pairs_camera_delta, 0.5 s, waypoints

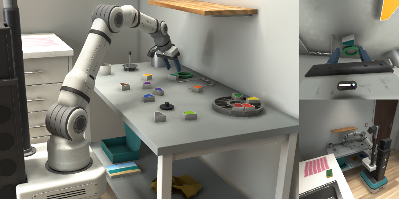R 114 -151 1915, 34 73 60, -69 -24 68, 59. Base. Camera 498, 1 -95 -31

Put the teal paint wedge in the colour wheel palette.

position x=+4 y=+22 z=+8 rotation rx=-0.3 ry=+0.6 rz=-0.1 | base forward=+0 left=+0 turn_left=+0.0
